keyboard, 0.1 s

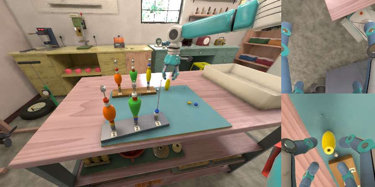R 171 233 520, 0 100 -1, -84 0 -54, 48, tips 0 -31 123, 30 0 123, 0 31 123, -31 0 124. L -429 -62 117, 0 100 0, 85 0 53, 126, tips 0 73 123, 73 0 123, 0 -73 123, -73 0 123. Base. Head -32 34. Camera 341, 0 57 82, 100 0 0

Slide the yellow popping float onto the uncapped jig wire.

R> f6 x1 thumb 0 3 0 index -3 0 0 middle 0 -3 0 ring 4 0 0
